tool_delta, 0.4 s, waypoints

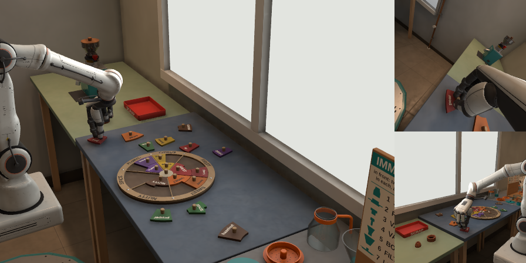R -413 880 1827, 0 100 0, -50 0 87, 3, tips 22 54 176, 34 77 178, 9 78 178, -14 57 88, -29 56 79. Base. Camera 1696, -1 43 90, 100 1 0

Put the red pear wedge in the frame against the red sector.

R479482465500500524497t501506498i499496499m500496499r500501496l500501496 B500500500
